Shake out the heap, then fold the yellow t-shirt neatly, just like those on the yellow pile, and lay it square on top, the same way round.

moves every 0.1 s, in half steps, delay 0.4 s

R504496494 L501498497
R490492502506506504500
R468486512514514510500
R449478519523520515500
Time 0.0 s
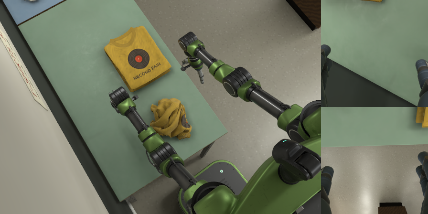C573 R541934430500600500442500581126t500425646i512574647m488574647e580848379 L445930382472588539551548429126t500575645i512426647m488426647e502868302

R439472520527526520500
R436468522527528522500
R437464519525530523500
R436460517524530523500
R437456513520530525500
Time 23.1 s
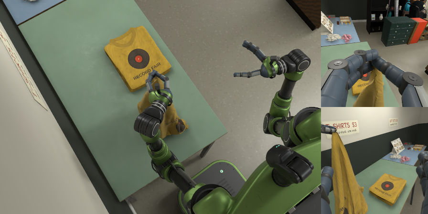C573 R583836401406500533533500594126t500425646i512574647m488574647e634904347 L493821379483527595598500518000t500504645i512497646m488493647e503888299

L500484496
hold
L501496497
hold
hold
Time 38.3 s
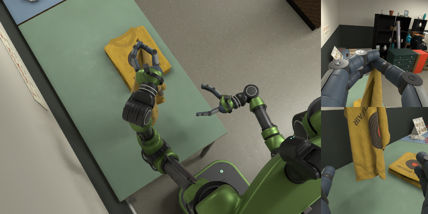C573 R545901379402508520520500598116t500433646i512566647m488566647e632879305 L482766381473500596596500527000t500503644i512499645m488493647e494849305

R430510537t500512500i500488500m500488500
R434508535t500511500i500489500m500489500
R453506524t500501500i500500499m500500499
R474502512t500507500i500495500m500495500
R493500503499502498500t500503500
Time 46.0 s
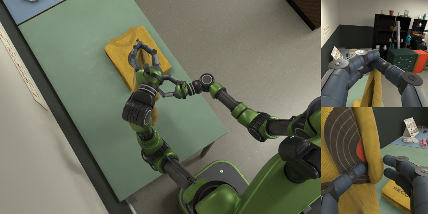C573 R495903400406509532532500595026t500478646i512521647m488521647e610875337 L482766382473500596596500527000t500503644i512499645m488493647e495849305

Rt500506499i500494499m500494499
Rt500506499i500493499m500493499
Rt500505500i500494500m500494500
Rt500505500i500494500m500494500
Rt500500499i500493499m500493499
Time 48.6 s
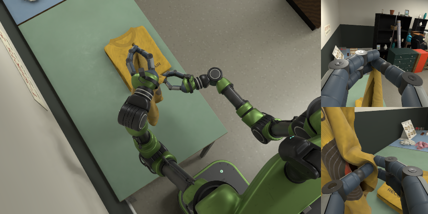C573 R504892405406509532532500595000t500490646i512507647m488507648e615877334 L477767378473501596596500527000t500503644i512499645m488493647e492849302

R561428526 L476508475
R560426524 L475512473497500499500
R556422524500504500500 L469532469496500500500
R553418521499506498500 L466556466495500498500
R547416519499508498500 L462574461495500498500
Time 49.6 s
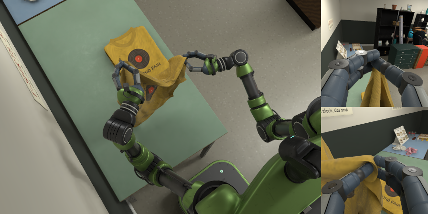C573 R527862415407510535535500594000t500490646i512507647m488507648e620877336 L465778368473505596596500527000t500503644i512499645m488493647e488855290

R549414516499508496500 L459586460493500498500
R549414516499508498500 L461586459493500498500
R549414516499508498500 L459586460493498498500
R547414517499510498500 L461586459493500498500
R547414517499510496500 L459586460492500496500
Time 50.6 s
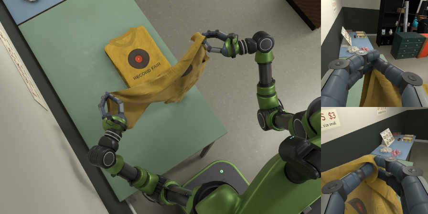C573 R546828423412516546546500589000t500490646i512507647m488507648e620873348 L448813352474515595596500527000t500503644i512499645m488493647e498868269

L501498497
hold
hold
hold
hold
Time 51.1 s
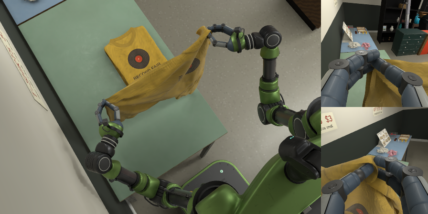C573 R550821425414517548548500587000t500490646i512507647m488507648e620871353 L444821349473517595596500527000t500503644i512499645m488493647e501870267

hold
hold
hold
hold
hold
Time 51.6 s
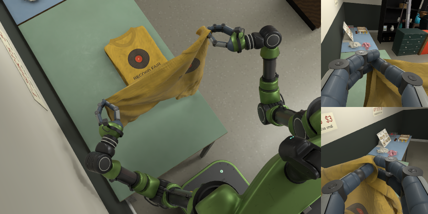C573 R550821425414517548548500587000t500490646i512507647m488507648e620871353 L444821349473518595596500527000t500503644i512499645m488493647e500870267

hold
hold
hold
hold
hold
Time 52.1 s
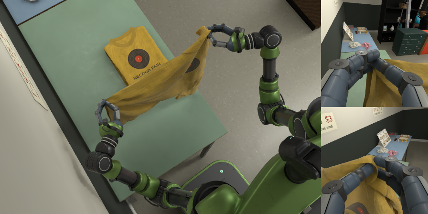C573 R550821425414517548548500587000t500490646i512507647m488507648e620871353 L444821349473518595596500527000t500503644i512499645m488493647e500870267

hold
hold
hold
hold
hold
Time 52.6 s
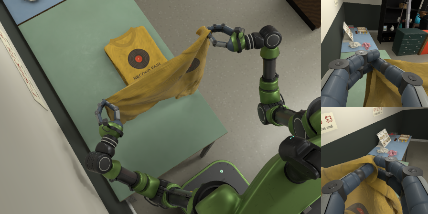C573 R550821425414517548548500587000t500490646i512507647m488507648e620871353 L444821349473518595596500527000t500503644i512499645m488493647e500870267

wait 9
R501490497499502498500 L500496494500490500500
R500482496499504498500 L495494491498478501500
R499476496499506498500 L492494490497468499500
R499474496499506498500 L491492488497464499500
R498474494499506498500 L491492488497462499500
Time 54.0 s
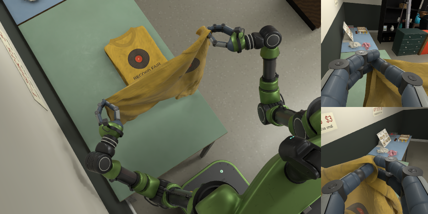C573 R550821425414517548549500587000t500490646i512507647m488507648e620871353 L444821349473518595596500528000t500503644i512499645m488493647e500870267

R498472494499506498500 L491492488497462499500
R498474494497506499500 L491492488499462498500
R498474494497506499500 L491492488499462498500
R498472494499506498500 L491492488500464500500
R498474494499506498500 L491490488498466501500
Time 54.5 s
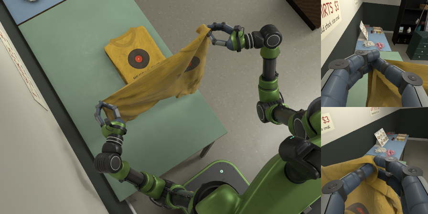C573 R549816424416519551552500586000t500490646i512507647m488507648e619870355 L441820347453520586588500548000t500503644i512499645m488493647e505872266

R500480496 L495492491498474501500
R500488496
hold
hold
hold
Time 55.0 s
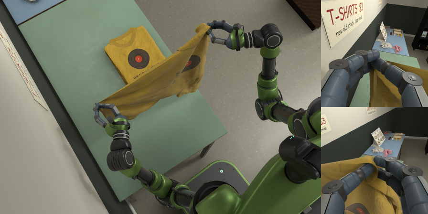C573 R548812424418521554555500583000t500490645i512507647m488507648e617869358 L439819345433521571573500568000t500503644i512499645m488493647e510874266

hold
hold
R485420523 L482420522
R468342546 L466342545
R464330547 L465330549
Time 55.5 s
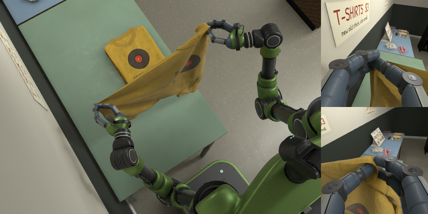C573 R548811424419521554556500583000t500490645i512507647m488507648e617868358 L438818344430521568570500572000t500503644i512499645m488493647e511874267

R475390531 L478390534
R507502489 L507502491
R541604444 L541604444
R562654419 L559654418
R551622432 L551622430
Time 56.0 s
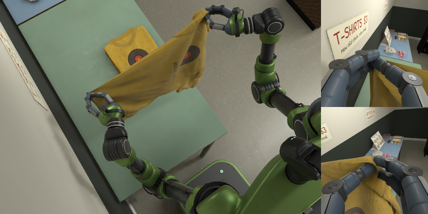C573 R544791430419521554556500583000t500491645i512507647m488507648e611857374 L434799351430521568570500572000t500503644i512499645m488493647e496865277

R523546470 L523544470
R480440527500500500500 L481440529
R446358572 L448358573
R444352574 L445354576499500498500
R464400546 L466402547
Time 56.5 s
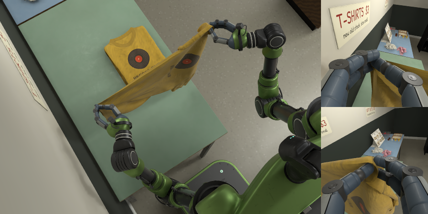C573 R551808421419520555556500583000t500491645i512507647m488507648e617868360 L440816341430521568570500572000t500503644i512499645m488493647e510874267

R505504492 L505504492
R547600438 L547600438
R566652414 L563650412
R551622430 L551620430
R520546473 L520546473
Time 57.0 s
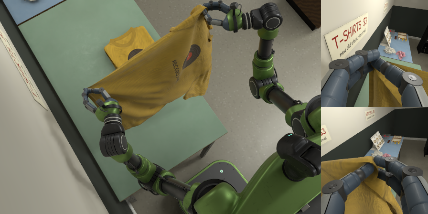C573 R542790432419522554556500583000t500491645i512507647m488507648e610854377 L432797353430522568570500572000t500503644i512499645m488493647e493862280

R476442532 L476444532
R445360576 L445362576
R444352574 L445352576
R465400543
R507502489 L508502488
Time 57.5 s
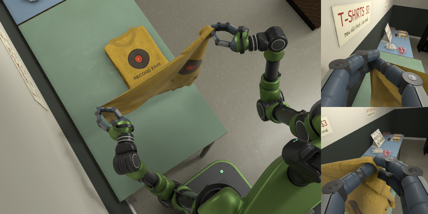C573 R551808420419520555556500583000t500491645i512507647m488507648e618869358 L441815340430520568570500572000t500503644i512499645m488493647e512874266

R548598435 L546600436
R566650414 L563650412
R551622432 L551622432
R522570468 L525568469
R493530509 L495530510
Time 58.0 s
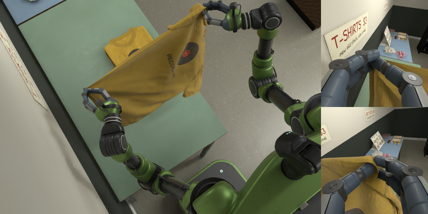C573 R543792431419521554556500583000t500491645i512507647m488507648e610855377 L433800351430522568570500571000t500503644i512499645m488493647e493862280

R477514530 L480514531
R479506525 L480506527
hold
hold
R509492490
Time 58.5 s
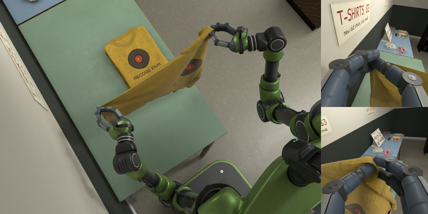C573 R550810421419520555556500583000t500491645i512507647m488507648e618869357 L440818342430521568570500572000t500503644i512499645m488493647e513875265

hold
hold
hold
hold
hold
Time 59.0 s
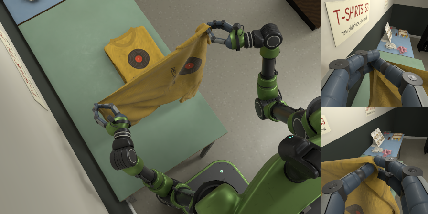C573 R548811423419520555556500583000t500491645i512507647m488507648e617869358 L438818344430521568570500572000t500503644i512499645m488493647e511874267

hold
hold
L504498494
hold
hold
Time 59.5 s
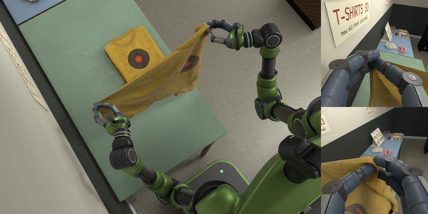C573 R548811424419521555556500583000t500491645i512507647m488507648e617869358 L438818345430521568570500572000t500503644i512499645m488493647e511874267

hold
hold
hold
hold
hold
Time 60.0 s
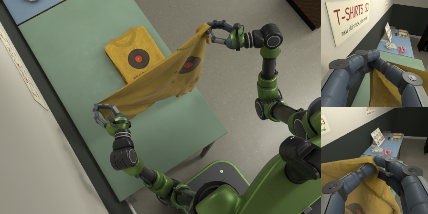C573 R548811424419521555556500583000t500491645i512507647m488507648e617869358 L438818344430521568570500572000t500503644i512499645m488493647e511874267

hold
hold
hold
hold
hold
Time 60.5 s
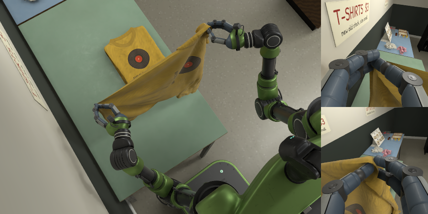C573 R548811424419520555556500583000t500491645i512507647m488507648e617869358 L438818344430521568570500572000t500503644i512499645m488493647e511874267

hold
hold
hold
hold
hold
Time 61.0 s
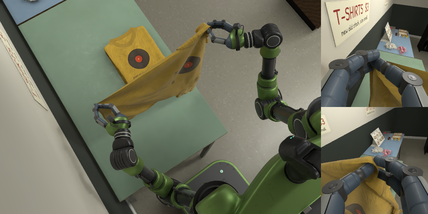C573 R548811424419521555556500583000t500491645i512507647m488507648e617869358 L438818344430521568570500572000t500503644i512499645m488493647e511874267

hold
hold
hold
hold
hold
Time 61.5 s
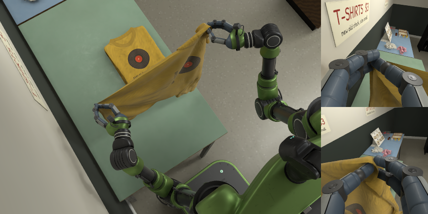C573 R548811424419521555556500583000t500491645i512507647m488507648e617869358 L438818344430521568570500572000t500503644i512499645m488493647e511874267

hold
hold
hold
hold
hold
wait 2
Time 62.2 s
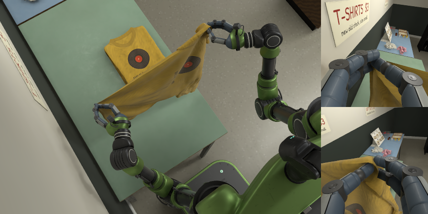C573 R548811424419521555556500583000t500491645i512507647m488507648e617869358 L438818344430521568570500572000t500503644i512499645m488493647e511874267

hold
hold
R483496511 L482496515500496500500
R465492526 L461494534500490500500
R449490536 L445492548499486498500
R443490542 L437494555499486498500
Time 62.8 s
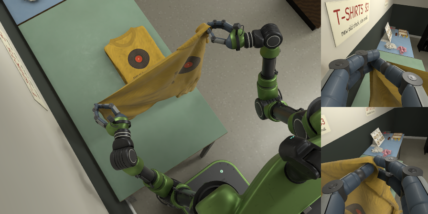C573 R548811424419521555556500583000t500491645i512507647m488507648e617869358 L438818344430521568570500572000t500503644i512499645m488493647e511874267

R441490543 L436492556499484498500
R443488542 L437492553499484498500
R444488540 L440490552500484500500
R444486540 L440490552500484500500
R444488540 L440490552500484500500
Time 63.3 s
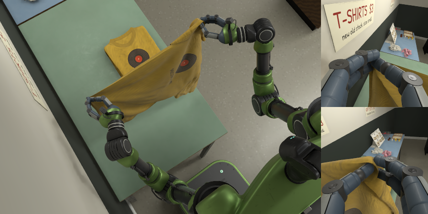C573 R540810430419521555556500583000t500491645i512507647m488507648e613866362 L429818352426522563565500576000t500503644i512499645m488493647e507872272

R443488542 L439492555499484498500
R443488542 L437492553499484498500
R443488542 L437492555497486499500
R445490542 L437490553499484498500
R445488542 L439490553499484498500
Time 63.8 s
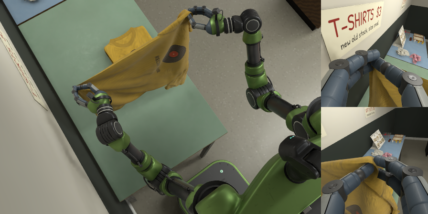C573 R528808439419521555556500583000t500491645i512507647m488507648e607860369 L416816363419523554556499583000t500503644i512499645m488493647e500866280

R444488540 L441490554500484500500
R445488542 L439490553500486500500
R443488542 L439490555500486500500
R443488542 L439490555499484498500
R443488542 L439490555497484499500
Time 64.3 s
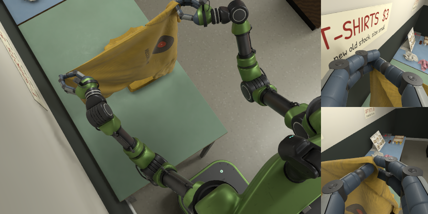C573 R516806448419521554556500583000t500491645i512507647m488507648e600853374 L403815375414525545546499589000t500503644i512499645m488494647e493858290

R448488539 L442492550499486498500
R463490527 L459492534500490500500
L479494518
hold
hold
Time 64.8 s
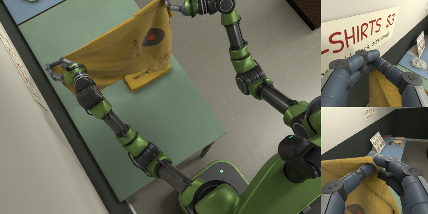C573 R504804458419521555556500583000t500491645i512507647m488507648e594845380 L389814386410526535536500593000t500503644i512499645m488493647e487848299

hold
hold
hold
hold
hold
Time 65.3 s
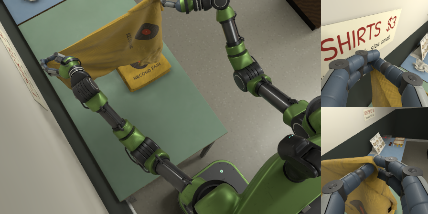C573 R500803460419521555556500583000t500491645i512507647m488507648e591841382 L385813390409526532533500594000t500503644i512499645m488493647e485842303

hold
R507514491499500496500 L507514491499498496500
R511530485495500493500 L510530486497496493500
R513544482495500491500 L513544482497496491500
R514548480492500490500 L513548482497496491500
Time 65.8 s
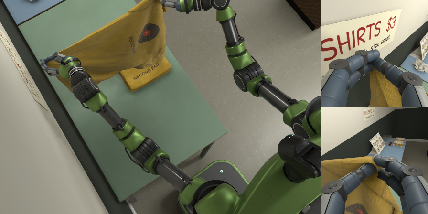C573 R500803460419521555556500583000t500491645i512507647m488507648e591841382 L385814390409526532533500594000t500503644i512499645m488493647e485842303

R514552480492500490500 L513550482497496491500
R514550480492500490500 L513552482497496491500
R514550480494500489500 L513552482497494491500
R514552480494500489500 L512550481497494491500
R516552475494500489500 L515552477497496491500
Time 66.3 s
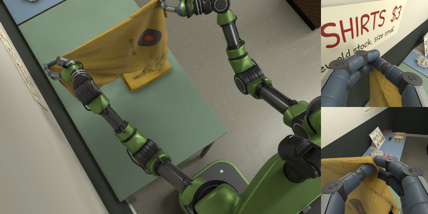C573 R502811458420526554556500583000t500491645i512507647m488507648e592843380 L387821388410531530531500595000t500503644i512499645m488494647e486845301

R519552471492500490500 L516552475498498490500
R520552469492500490500 L519554471498498488500
R522552466494500489500 L519552470498498488500
R522552466494500489500i500480490 L520552469497498491500
R522554466494500489500 L519552470497498491500
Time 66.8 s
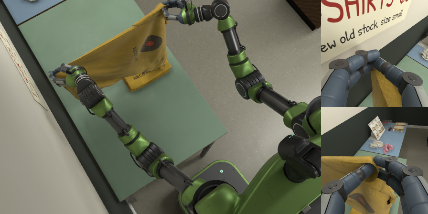C573 R504822454422535553556500583000t500491645i512507647m488507648e594848376 L389832384411538526528500596000t500503644i512499645m488494647e489849299

R522554466492500490500 L521554471497498491500
R522554466492500490500 L519554471498496490500
R522554466492500490500 L521554471498496490500
R522552466494500489500 L519552470498498490500
R522554466494500489500 L520554469497498491500
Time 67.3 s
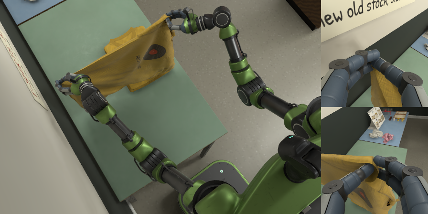C573 R508833448425543551556500583000t500491645i512507647m488507648e597855371 L392843378414545524527500596000t500503644i512499645m488494647e493855294

R522552466494500489500 L520554469497498491500
R525556463492500490500 L522556466497498491500
R526558460492500490500 L522556462498498490500
R529560457492500490500 L525558459498500490500
R530560455492500490500 L527558458498500490500
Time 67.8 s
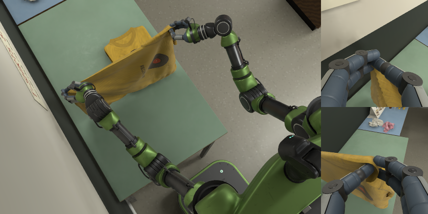C573 R512844441429550549556500583000t500491645i512507647m488507648e600860365 L396855373417551522525500597000t500503644i512499645m488494647e496860290

R530560455494500489500 L527558458497500491500
R530560455494500489500 L527558458497500491500
R530562455494500489500 L527558458497500491500
R530562455492500490500 L527558458498500490500
R528560455492500490500 L527560458498500488500
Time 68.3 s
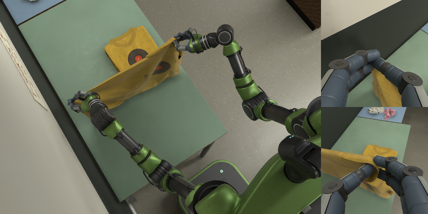C573 R517857433432558546556500583000t500491645i512507647m488507648e604866358 L401867365420557521525500597000t500503644i512499645m488494647e501865284

R528560455492500490500 L527560458498500490500
R530560455494498489500 L527558458497500491500
R530562455494498489500 L527560458497500491500
R530560455494500489500 L526558456497500491500
R530562455492500490500 L527558458498500490500
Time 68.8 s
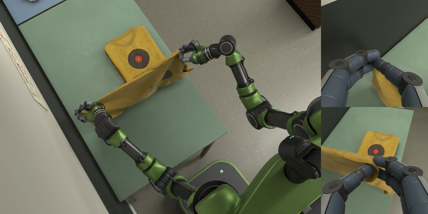C573 R523870424437564543556500583000t500491645i512507647m488507648e608871349 L406879357425563520525500597000t500503644i512499645m488494647e507870277

R530560455491500488500 L529558457498500490500
R527558458492500490500 L526556460498500490500
R520540469 L519540470
R513524482 L511522483
R506508493499500498500
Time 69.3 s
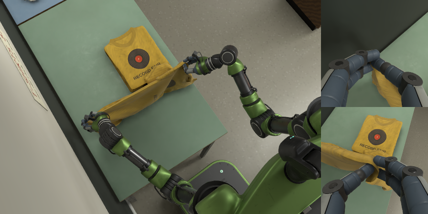C573 R529882416442571540556500583000t500491645i512507647m488507648e613875341 L411891349429568519525500597000t500503644i512499645m488494647e513874271

hold
hold
hold
hold
hold
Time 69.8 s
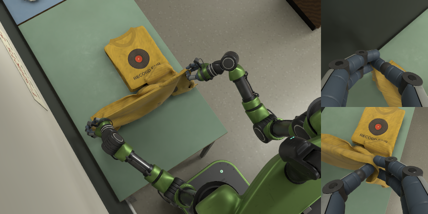C573 R532889411444574538556500583000t500491645i512507647m488507648e616877335 L414898344432571518525500597000t500503644i512499645m488494647e516875267

hold
hold
hold
hold
hold
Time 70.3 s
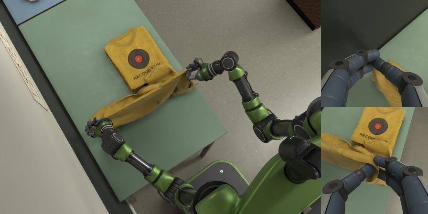C573 R532889411445574538556500583000t500491645i512507647m488507648e616877336 L414898344432571518525500597000t500503644i512499645m488494647e516875267

hold
hold
hold
hold
hold
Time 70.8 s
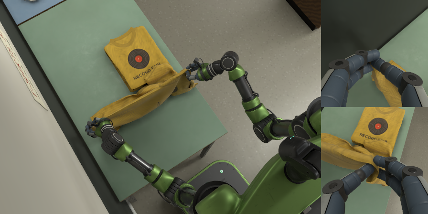C573 R531889411445574538556500583000t500491645i512507647m488507648e616877336 L414898344432571518525500597000t500503644i512499645m488494647e516875267

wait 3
R504500494 L504500494
R512516481499500498500 L513516482499500498500
R522534466496500495500 L520532469499500496500
R530548455495500493500 L528546455498500494500
R534554449495500491500 L531550450498500494500
R535556446495500491500 L532552448497500493500
R534556447494500489500 L532552450
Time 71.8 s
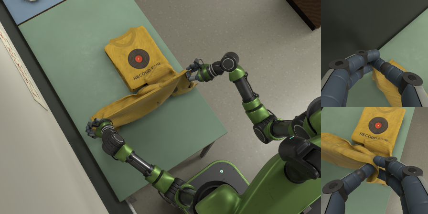C573 R533892409445575537556500583000t500491645i512507647m488507648e617877333 L415900343432571518525500597000t500503644i512499645m488494647e518876266

R534558447492500490500 L533554451497500493500
R534558449492500490500 L531556452
R534556447493500492500 L531554452499498492500
R534556447495500491500 L532556450
R535556446495500491500 L532554450499500492500
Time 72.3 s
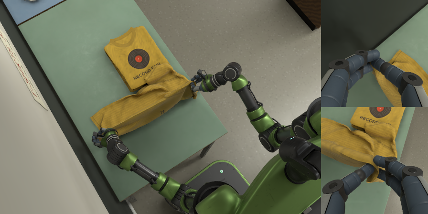C573 R539902400450579534556500583000t500491645i512507647m488507648e622879326 L420910334435574517525500597000t500503644i512499645m488494647e524878261

R535556446495500491500 L532554450497500493500
R534558447495500491500 L532552450497500493500
R534558447495500491500 L532552450498500494500
R534558449492500490500 L532554450498500494500
R536556448492500490500 L531554450498500494500
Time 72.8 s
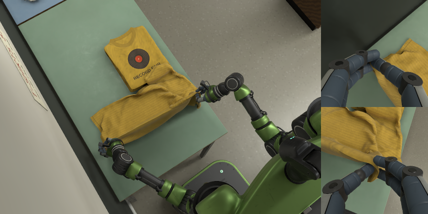C573 R545914389455584531556500583000t500491645i512507647m488507648e628880317 L427922324439578516525499597000t500503644i512499645m488494647e531879256

R535554446495500491500 L532550450498500494500
R535550444495500491500 L534546447498500494500
R535546444495500491500 L535542446
R537544444495498491500 L534540447499500496500
R537544444495500491500 L534540449499500496500
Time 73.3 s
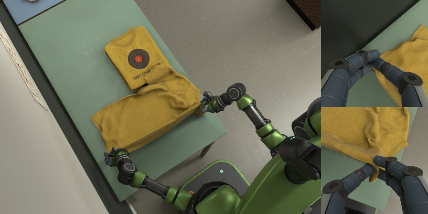C573 R552926379460588527556500583000t500491645i512507647m488507648e633879309 L433933314443580515525500597000t500503644i512499645m488494647e538880252

R537544446495500491500 L534538447499500496500
R537546444493500492500 L535540446499500496500
R535546444493500492500 L534538447500500496500
R535544444493500492500 L534540447499498496500
R537544444495500491500 L534540447499498496500
